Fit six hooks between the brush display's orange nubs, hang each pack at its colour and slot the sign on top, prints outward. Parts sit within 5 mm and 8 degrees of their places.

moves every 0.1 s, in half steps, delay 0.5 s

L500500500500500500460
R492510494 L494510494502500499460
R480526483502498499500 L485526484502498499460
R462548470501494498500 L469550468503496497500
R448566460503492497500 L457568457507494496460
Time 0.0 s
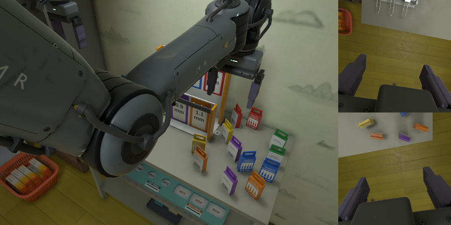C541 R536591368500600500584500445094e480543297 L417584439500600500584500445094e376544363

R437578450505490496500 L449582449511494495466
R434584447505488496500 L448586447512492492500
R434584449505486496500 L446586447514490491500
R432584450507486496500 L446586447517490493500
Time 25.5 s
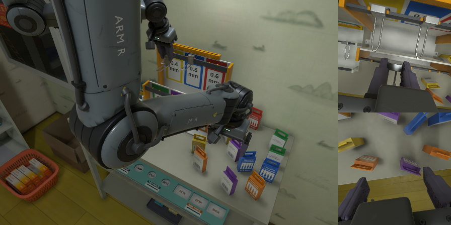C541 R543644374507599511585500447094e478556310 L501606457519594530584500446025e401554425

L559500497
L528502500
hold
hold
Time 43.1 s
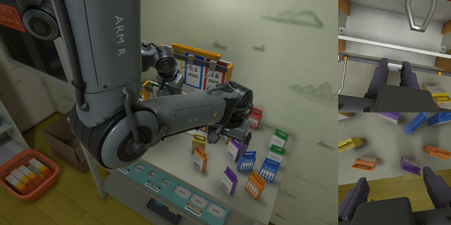C541 R543644374507599511585500447094e478556310 L505644445521593532584500445025e413555418

hold
L497480499
L493460497
L483460503
L469472511e457500514
L442486532e437498515
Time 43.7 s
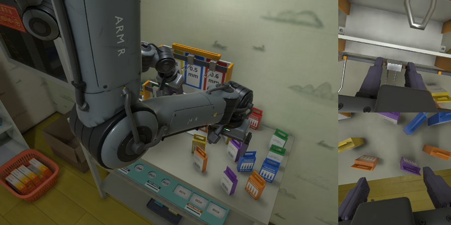C541 R543644374507599511585500447094e478556310 L505644444521593532584500445040e413555418

L418496549497500499500e419498509
L402504559e412494501
L399508561
L397512562502500499500
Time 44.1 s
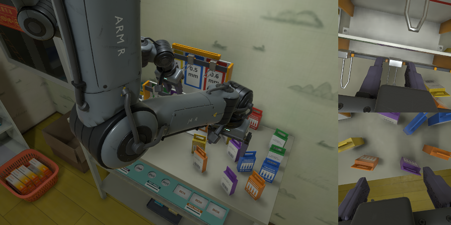C541 R543644374507599511585500447094e478556310 L503638444521593531584500445040e408555419

L398516564
L402524566502500499500
L405532567e451480511
L411544570502500499500e466482521
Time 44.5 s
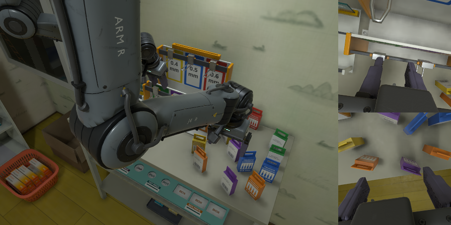C541 R543644374507599511585500447094e478557310 L487636454521593530584499445040e392554421

L420552576503500498500
L426554579
L429552580
L432548581503498501500
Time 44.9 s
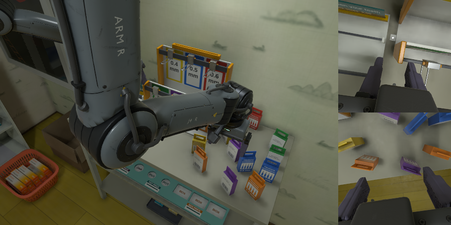C541 R543644374507599511585500447094e478556310 L464640468522592531584499445040e376551420

L436544576
L447534560
L463520543
L482510520
